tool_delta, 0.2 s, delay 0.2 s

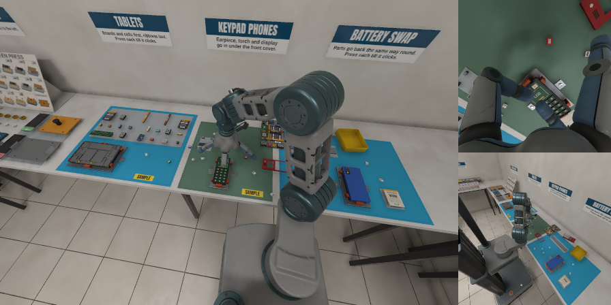R -10 633 445, 0 100 0, -15 0 -99, 12, tips 0 -15 128, 122 0 140, 0 15 128, -122 0 140. Base. Camera 693, 0 81 59, 100 0 0

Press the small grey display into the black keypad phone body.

R500499487500500500499t500500500i501500498m500501500r498500498 B500500500
